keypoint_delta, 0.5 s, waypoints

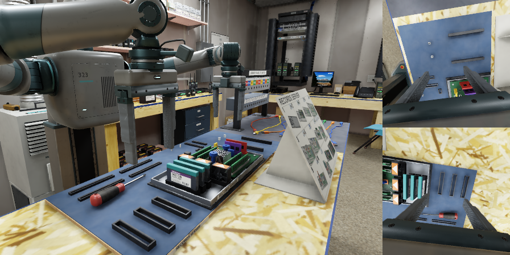R -84 164 458, 0 100 0, -58 0 -81, 99. L 154 185 944, 0 100 0, 81 0 -58, 100. Camera 325, 0 24 97, 100 0 0

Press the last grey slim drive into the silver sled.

R496497494500500499499499499 L500500500
